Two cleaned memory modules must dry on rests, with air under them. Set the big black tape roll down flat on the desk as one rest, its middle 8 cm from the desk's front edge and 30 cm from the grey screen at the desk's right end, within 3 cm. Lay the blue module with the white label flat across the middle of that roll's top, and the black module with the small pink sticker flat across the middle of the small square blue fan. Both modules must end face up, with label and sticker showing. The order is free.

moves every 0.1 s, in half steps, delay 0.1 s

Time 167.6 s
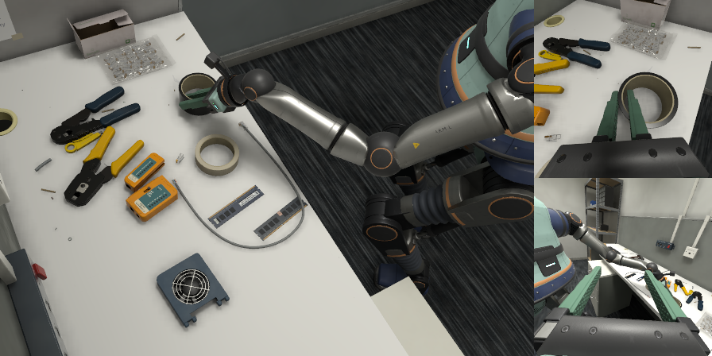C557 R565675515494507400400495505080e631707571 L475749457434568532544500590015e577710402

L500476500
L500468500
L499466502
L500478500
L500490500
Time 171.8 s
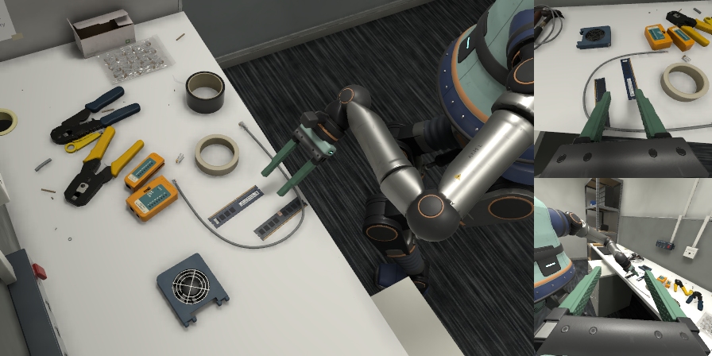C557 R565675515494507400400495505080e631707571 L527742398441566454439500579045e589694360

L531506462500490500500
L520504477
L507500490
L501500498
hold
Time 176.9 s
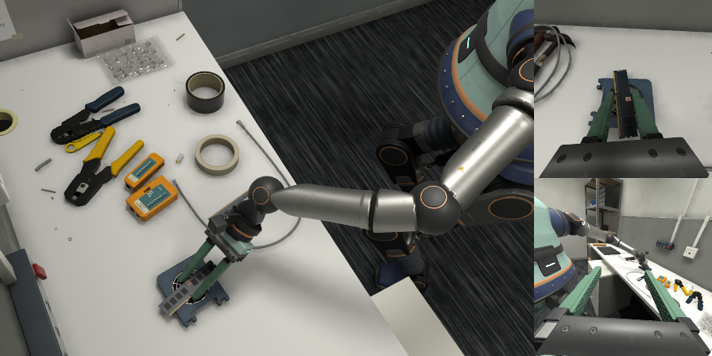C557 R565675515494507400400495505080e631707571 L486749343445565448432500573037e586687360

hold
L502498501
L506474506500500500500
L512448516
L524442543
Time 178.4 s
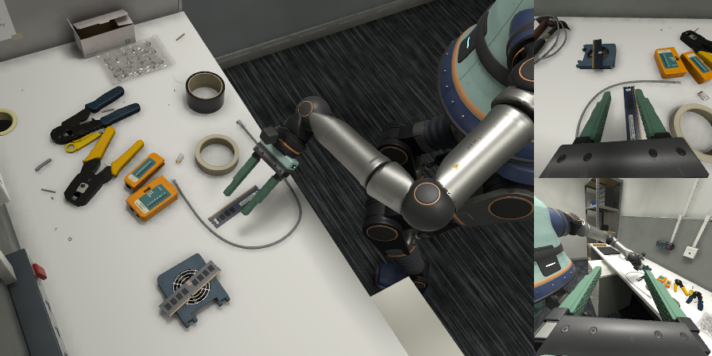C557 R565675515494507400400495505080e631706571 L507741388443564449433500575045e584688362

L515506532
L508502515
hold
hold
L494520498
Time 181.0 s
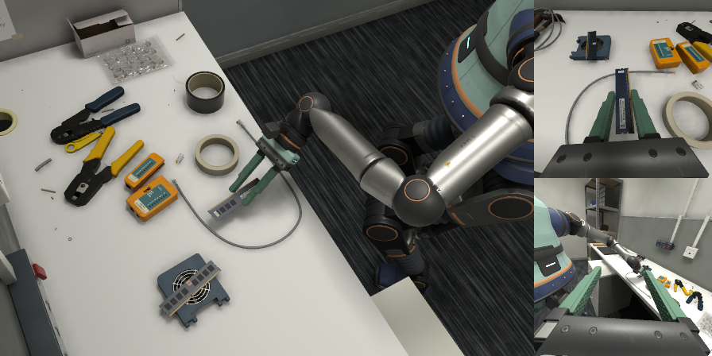C557 R565675515494507400400495505080e631706571 L508744392443564449433500574029e582692366

L493494529500504500500e484498518
L482486562500508500500
L474482586500516500500e464494545
L472482600500526500500e464486545
L468482607500532500500
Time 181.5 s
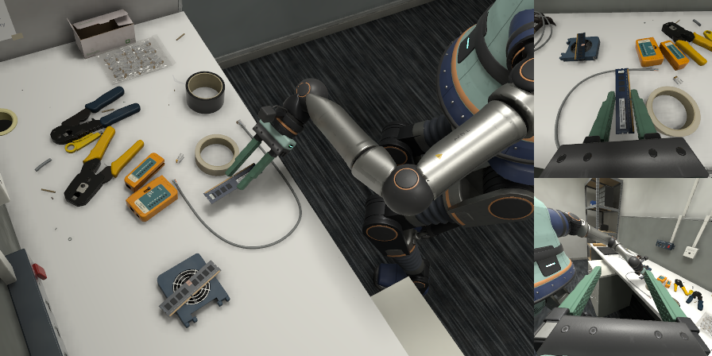C557 R565675515494507400400495505080e631707571 L505742404440564452438500579029e578691372

L469484610500534500500
L469484610502534501500
L468484612502534501500
L470486608500534500500
L471486608500534500500
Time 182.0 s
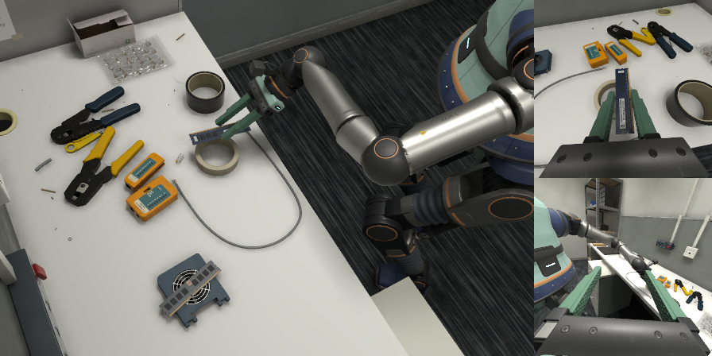C557 R565675515494507400400495505080e631707572 L496738433429564473464500593029e570690386

L471488608502532501500
L473494603502528501500e484488558
L479506586502520501500e484482556
L484520564502512501500e490488551
L490530537e494494538
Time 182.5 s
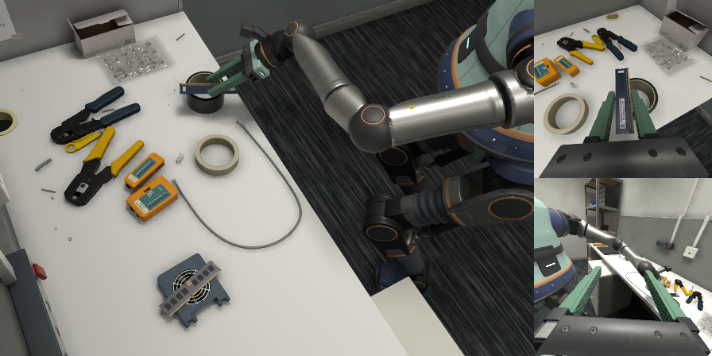C557 R565675515494507400400495505080e631707572 L489736460424564492490500599029e565688402

L498528514e496492520
L499518502500500500500
hold
hold
L502506501
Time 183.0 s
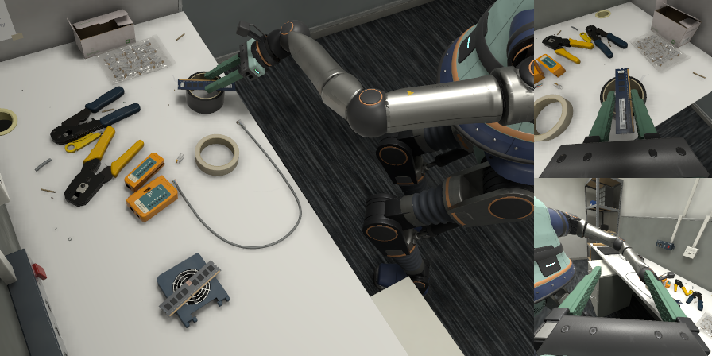C557 R565675515494507400400495505080e631707571 L487740465423564494492500600029e565686407

L502504501501500498516
hold
hold
hold
L501496498
L507476498
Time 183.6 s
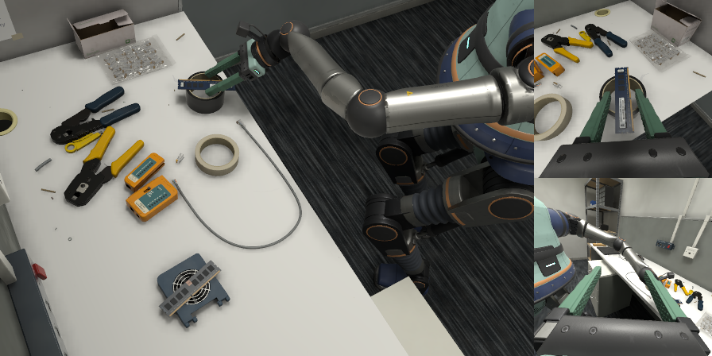C557 R565675515494507400400495505080e631707571 L487741466424564494492500600045e565687407

L516450497
L532434491
L550430482500500500535
L563434474
L571444468
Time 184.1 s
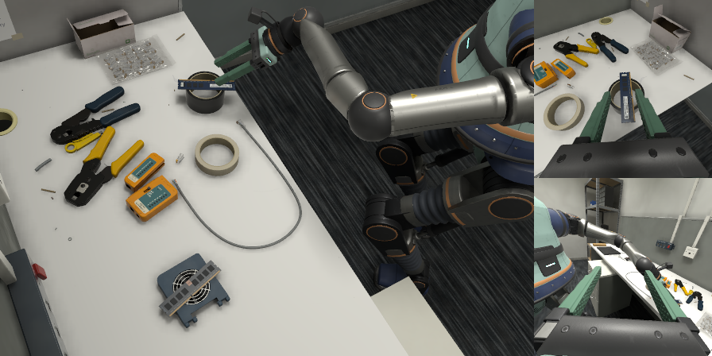C557 R565675515494507400400495505080e631707571 L494728464424564494492500600047e564681400

L574456467
L567466469
L555472473
L542480480e504484480
L525490489
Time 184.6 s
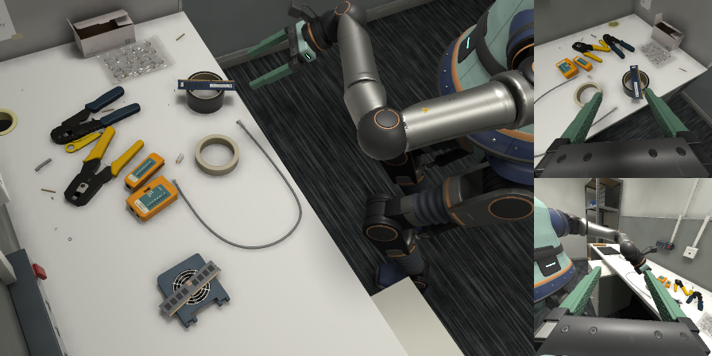C557 R565675515494507400400495505080e631707571 L512716456423564495493499600080e566677388

hold
hold
hold
hold
L500500500
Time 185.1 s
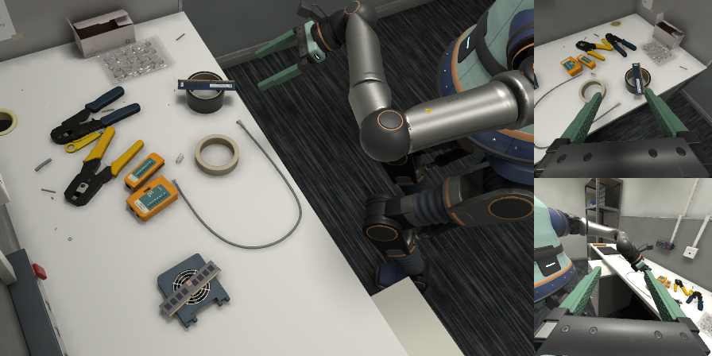C557 R565675515494507400400495505080e631707571 L515715454424564494492500600080e566676387

hold
hold
hold
hold
hold
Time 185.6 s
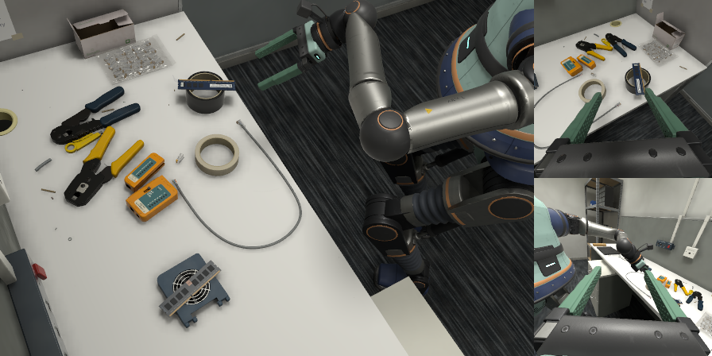C557 R565675515494507400400495505080e631707571 L515715455424564494492500600080e566676387

done
